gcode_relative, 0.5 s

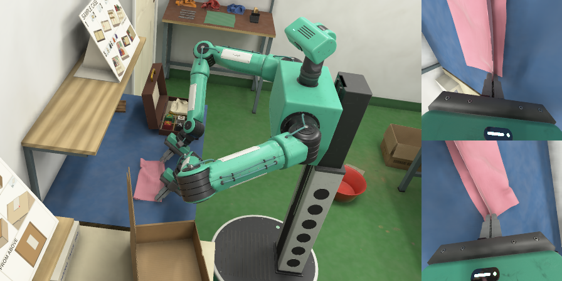R 570 -35 804, 57 21 -79, 82 -12 56, 2. L 551 198 802, 57 25 -78, -82 17 -55, 2. Base. Camera 417 1350 2007, -3 -79 -61, -99 -6 13

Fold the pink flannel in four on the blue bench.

T1 G91 G1 X-8.8 Y0.1 Z-1.0 A0.0 B0.0 C0.0 S2.9
T2 G91 G1 X-7.1 Y1.0 Z-1.1 A0.0 B0.0 C0.0 S2.9
